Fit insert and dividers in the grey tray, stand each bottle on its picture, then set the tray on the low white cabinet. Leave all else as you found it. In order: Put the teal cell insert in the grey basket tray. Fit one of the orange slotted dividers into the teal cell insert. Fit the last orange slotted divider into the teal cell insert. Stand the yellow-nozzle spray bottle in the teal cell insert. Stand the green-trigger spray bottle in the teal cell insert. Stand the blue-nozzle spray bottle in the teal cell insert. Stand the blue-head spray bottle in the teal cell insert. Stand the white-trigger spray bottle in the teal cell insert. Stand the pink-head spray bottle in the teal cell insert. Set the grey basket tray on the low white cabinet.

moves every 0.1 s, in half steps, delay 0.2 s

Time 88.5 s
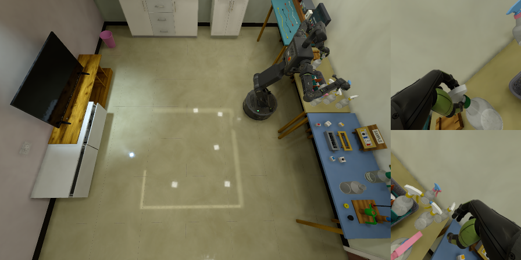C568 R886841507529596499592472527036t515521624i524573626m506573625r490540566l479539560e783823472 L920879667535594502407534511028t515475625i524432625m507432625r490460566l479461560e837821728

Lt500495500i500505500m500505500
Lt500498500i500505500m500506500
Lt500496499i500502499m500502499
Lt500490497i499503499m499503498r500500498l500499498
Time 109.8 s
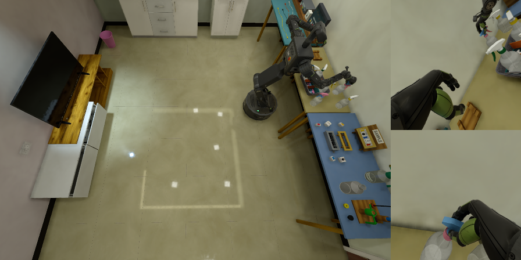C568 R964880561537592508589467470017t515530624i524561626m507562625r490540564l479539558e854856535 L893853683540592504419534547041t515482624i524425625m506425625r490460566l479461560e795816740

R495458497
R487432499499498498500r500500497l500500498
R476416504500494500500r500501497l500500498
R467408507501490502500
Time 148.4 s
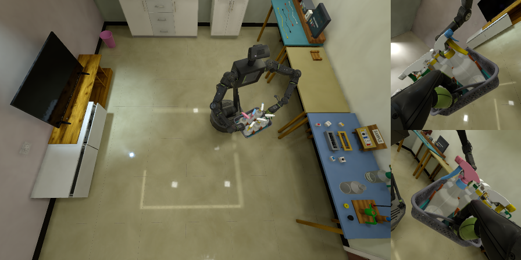C568 R626895413532594509584468544000t515544623i524548625m506545622r490543556l478542551e556857459 L707894455474594479583533544000t516452622i524448625m506452624r490457556l478458551e769829537

B541485464
B542484462
B544483461
B546482460
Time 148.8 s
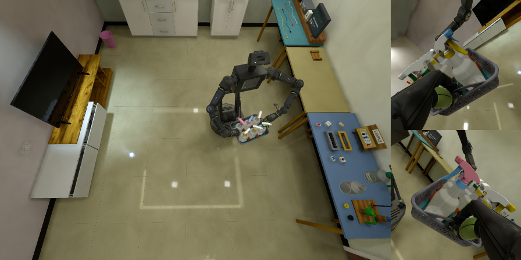C568 R611895397532594506588468535000t515544623i524548625m506545622r490543556l478542551e546857450 L696894429472594482588533535000t516452622i524448625m506452624r490457556l478458551e766829503

B547482458
B549481456
B551481455
B552480454
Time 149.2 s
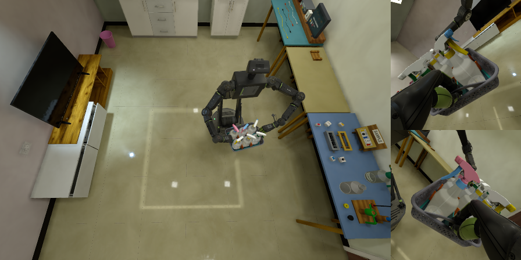C568 R591895379533594501592468523000t515544623i524548625m506545622r490543556l478542551e533857440 L679893400470594485592533523000t516452622i524448625m506452624r490457556l478458551e758829465

B553479453
B554478452
B555478451
B556478450
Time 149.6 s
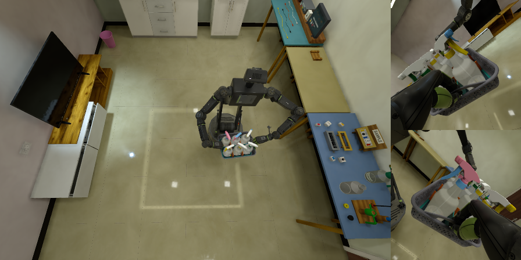C568 R565895362533594497594468509000t515544623i524548625m506545622r490543556l478542551e517857431 L656894370468594490594533510000t516452622i524448625m506452624r490457556l478458551e744829423

B557478449
B558477448
B559477447
B559476447
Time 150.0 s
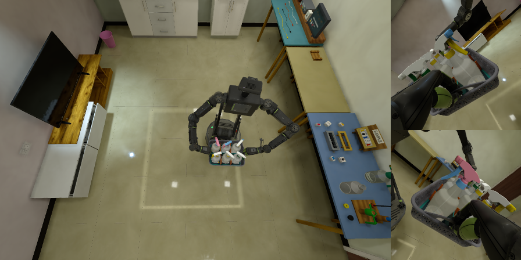C568 R536895349532594492595468494000t515544623i524548625m506545622r490543556l478542551e499857425 L626894343467594495594533495000t516452622i524448625m506452624r490457556l478458551e721829380

B560476447
B561476446
B561476445
B561476445
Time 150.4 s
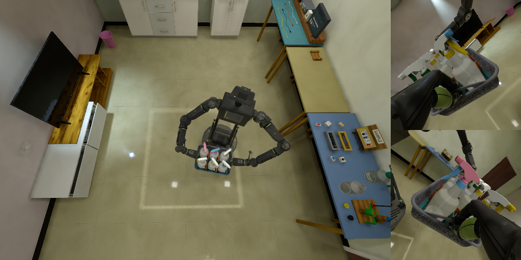C568 R502895340530594486592468479000t515544623i524548625m506545622r490543556l478542551e479857421 L590893319466594501592533479000t516452622i524448625m506452624r490457556l478458551e691829340

B561476445
B561475446
B561475446
B561476445
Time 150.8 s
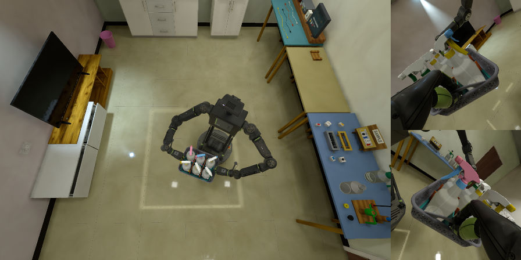C568 R467895336527594482587468464000t515544623i524548625m506545622r490543556l478542551e458857420 L551894301467594506587533464000t516452622i524448625m506452624r490457556l478458551e653829305

B561476445
Rt504535479i491476486 B561476446
B560476447
B560476447
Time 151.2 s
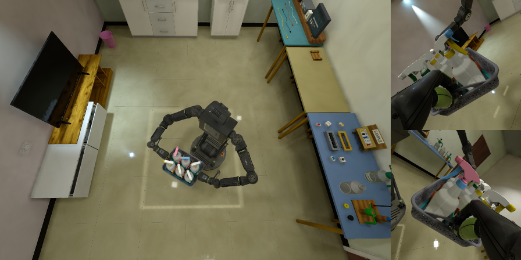C568 R432895339524594477580468449000t515544623i524548625m506545622r490543556l478542551e437857423 L508894290469594512580533450000t516452622i524448625m506452624r490457556l478458551e610829277

B559476447
B558477447
B557477448
B557478450
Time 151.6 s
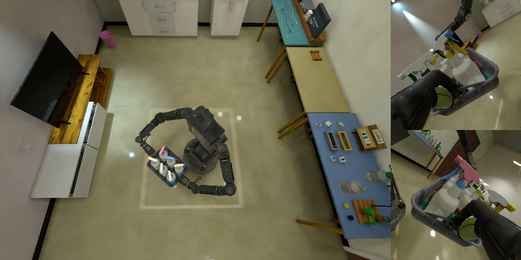C568 R399895347520594474571468437000t515544623i524548625m506545622r490543556l478542551e417857430 L466894286471594517571533437000t516452622i524448625m506452624r490457556l478458551e564829257

B556478451
B554479451
B553479452
B552480454
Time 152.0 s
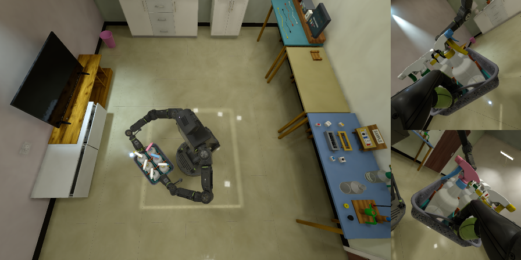C568 R369895360515594471560468427000t515544623i524548625m506545622r490543556l478542551e400857438 L427894289474594521560533427000t516452622i524448625m506452624r490457556l478458551e519829245

B551480455
B550481456
B548482457
B546482459
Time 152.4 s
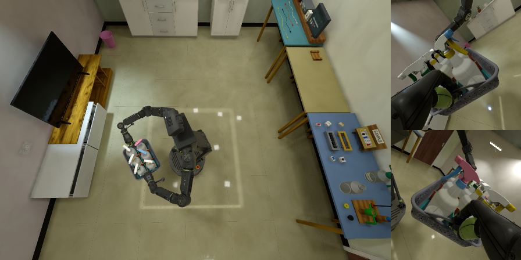C568 R344895375511594469549468419000t515544623i524548625m506545622r490543556l478542551e386857448 L391893297477594525549533419000t516452622i524448625m506452624r490457556l478458551e476829240

B545483460
B543484462
B541484464
B539485465
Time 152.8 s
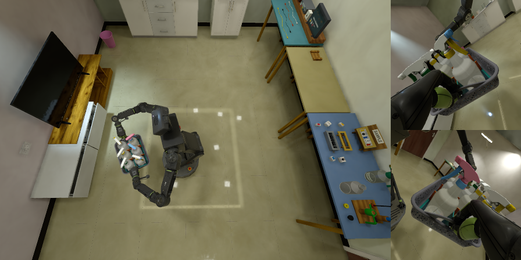C568 R324895391507594468539468414000t515544623i524548625m506545622r490543556l478542551e375857459 L361894308480594527539533414000t516452622i524448625m506452624r490457556l478458551e439829241

B537486467
B535487469
B533488471
B531488472
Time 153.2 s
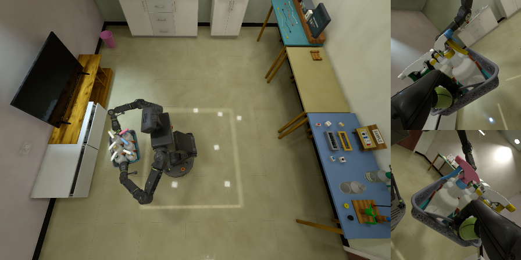C568 R309895407504594467530468410000t515544623i524548625m506545622r490543556l478542551e367857469 L337894320483594529530533410000t516452622i524448625m506452624r490457556l478458551e408829246

B529489474
B527490476
B525491478
B522492481
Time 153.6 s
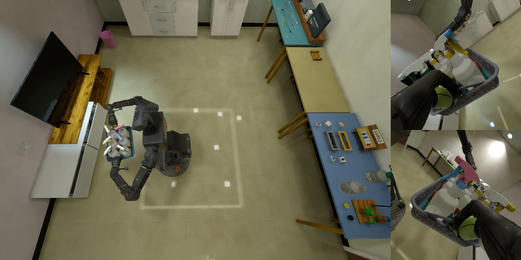C568 R299895420501594467522468408000t515544623i524548625m506545622r490543556l478542551e361857477 L320894332486594530523533408000t516452622i524448625m506452624r490457556l478458551e384829251

B520493483
B518494485
B515495486
B512496489
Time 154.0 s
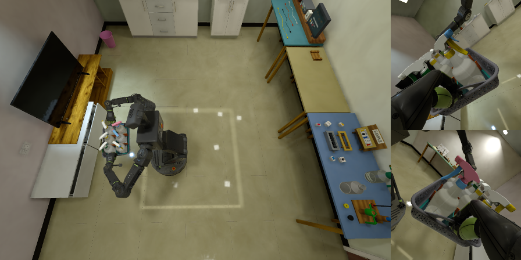C568 R292895429499594467517468407000t515544623i524548625m506545622r490543556l478542551e357857483 L308893340487594531517533407000t516452622i524448625m506452624r490457556l478458551e367829256

B510496491
B508497493
B505498495
B503499498
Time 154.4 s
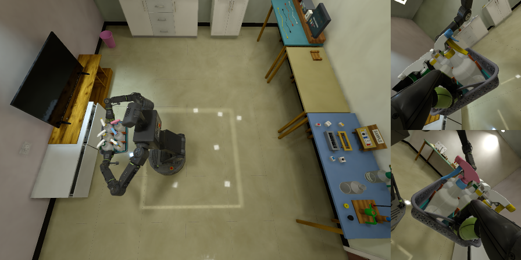C568 R289895434498594467514468407000t515544623i524548625m506545622r490543556l478542551e356857486 L302893345488594531515533407000t516452622i524448625m506452624r490457556l478458551e359829259

hold
hold
hold
hold
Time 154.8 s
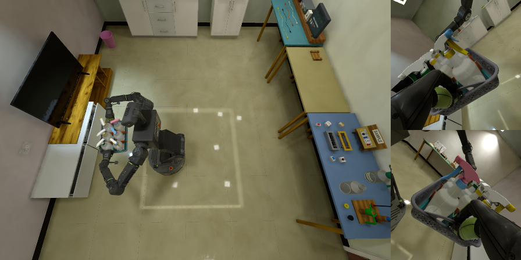C568 R288895435498594467514468406000t515544623i524548625m506545622r490543556l478542551e355857486 L301893345488594531514533407000t516452622i524448625m506452624r490457556l478458551e358829260

hold
B501500500
B504501500
B508503500
B513504500
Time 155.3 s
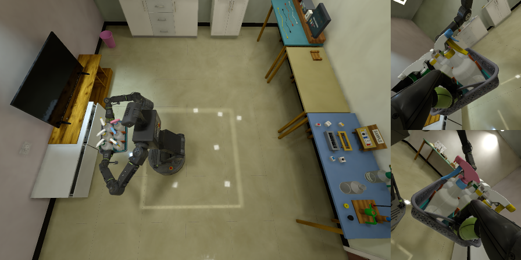C568 R288895435498594467514468406000t515544623i524548625m506545622r490543556l478542551e354857486 L301893345488594531514533407000t516452622i524448625m506452624r490457556l478458551e357829260

B517505500
B521506500
L502496499 B525508500
Rt504535480i490475485 B529509501
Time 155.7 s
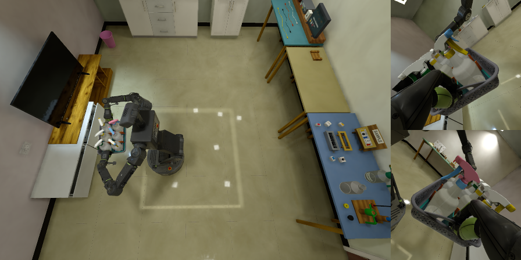C568 R282895433498594467514468406000t515544623i524548625m506545622r490543556l478542551e347857484 L295893343488594531514533407000t516452622i524448625m506452624r490457556l478458551e350829258

B533510501
B537511500
B540512500
B543513500
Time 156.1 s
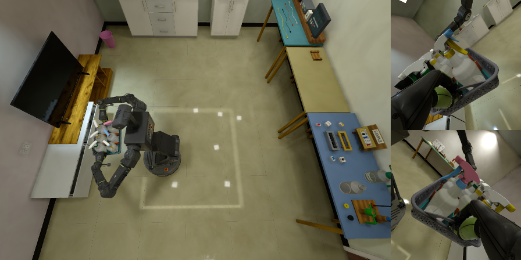C568 R269895429498594467514468406000t515543623i524548625m506545622r490543556l478542551e333857479 L282893339488594531515533407000t516452622i524448625m506452624r490457556l478458551e336829253

B546514500
B548515500
B551515501
B553516501
